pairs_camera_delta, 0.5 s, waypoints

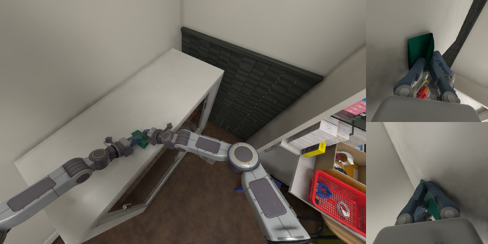R -188 56 628, -76 -12 64, 44 63 64, 0. L -220 83 600, 54 -33 78, 37 -73 -57, 7. Base. Head -6 60. Camera 1510, 0 -50 -87

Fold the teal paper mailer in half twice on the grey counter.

R: position x=+0 y=+0 z=+0 | L: position x=-1 y=+2 z=+3 grip=-7 | base forward=+0 left=+0 turn_left=+0.0 | head pan=-0.1 tilt=+0.0
